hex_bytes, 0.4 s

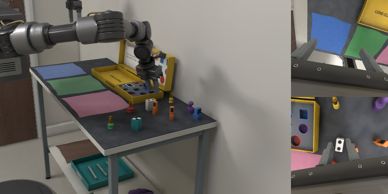R 45 538 1474, 22 94 26, 75 1 -66, 32. L -394 343 2039, 0 100 0, 53 0 -85, 110. Base. Camera 1436, 1 36 93, 100 -2 0

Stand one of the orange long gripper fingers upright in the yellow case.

6AC99977F84B80574FB76800800800800800800000800800800
